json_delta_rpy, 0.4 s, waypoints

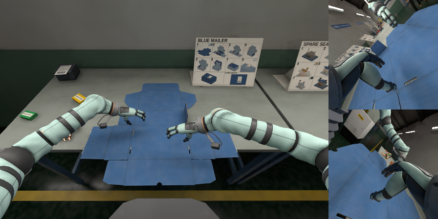R 393 -55 931, 5 30 -95, 11 95 30, 60, tips 13 3 104, 18 76 105, 3 76 105. L 505 138 904, 9 -26 -96, -19 94 -27, 61, tips 13 -3 105, 17 -76 105, 3 -76 105. Base. Head 0 45. Camera 104 0 1443, 66 0 -75, 0 -100 0

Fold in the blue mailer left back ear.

{"right": {"position": {"x": -47.3, "y": 12.7, "z": -57.6}, "rotation": {"roll": -3.6, "pitch": 0.9, "yaw": 6.2}, "grip": 0.76, "thumb": {"thumb_x": -0.3, "thumb_y": -0.2, "thumb_z": -0.2}, "index": {"index_x": 0.0, "index_y": 0.2, "index_z": 0.0}, "middle": {"middle_x": 0.0, "middle_y": 0.2, "middle_z": 0.0}}, "left": {"position": {"x": 31.6, "y": 65.2, "z": 5.9}, "rotation": {"roll": -12.9, "pitch": -2.4, "yaw": 10.8}, "grip": 0.74, "thumb": {"thumb_x": 0.1, "thumb_y": 0.0, "thumb_z": 0.0}, "index": {"index_x": 0.0, "index_y": -0.2, "index_z": 0.0}, "middle": {"middle_x": 0.0, "middle_y": -0.2, "middle_z": 0.0}}, "base": {"forward": -0.6, "left": 0.0, "turn_left": 0.0}, "head": {"pan": -0.4, "tilt": 0.1}}
